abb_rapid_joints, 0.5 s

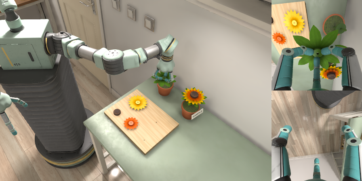R joints 100 6 -75 89 -129 134 127, 451 43 301, 0 0 -100, 0 100 0, 142, tips 0 -82 147, 71 41 147, -71 41 147. L joints 104 45 83 76 45 108 0, 159 751 216, 0 0 -100, -91 42 0, 21, tips 0 22 132, 15 -9 133, -14 -8 133. Torso joints 366. Base. Camera 986 568 1066, -66 2 -75, 3 100 0
T_ROB_R: MoveAbsJ [99.9,5.7,-75.3,89.5,-129.4,133.5,127.1], vmax, fine, tool0;
T_ROB_R: g_MoveTo 142.1;
T_ROB_R: Set_thumb [0.0,-81.8,146.7];
T_ROB_R: Set_index [70.7,40.8,146.7];
T_ROB_R: Set_middle [-70.7,40.8,146.7];
T_ROB_L: MoveAbsJ [104.4,44.6,83.2,75.8,44.8,108.3,-0.2], vmax, fine, tool0;
T_ROB_L: g_MoveTo 21.0;
T_ROB_L: Set_thumb [0.0,21.8,132.2];
T_ROB_L: Set_index [15.0,-8.7,132.7];
T_ROB_L: Set_middle [-14.1,-8.2,132.6];
Set_torso [366.2];
Set_base [0.0,0.0,0.0];

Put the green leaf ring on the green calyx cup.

T_ROB_L: MoveAbsJ [106.8,53.1,81.7,71.6,45.1,107.1,-3.9], vmax, fine, tool0;
T_ROB_L: g_MoveTo 6.3;
T_ROB_L: Set_thumb [0.0,15.8,129.2];
T_ROB_L: Set_index [5.0,-2.7,125.7];
T_ROB_L: Set_middle [-3.1,-4.2,125.7];
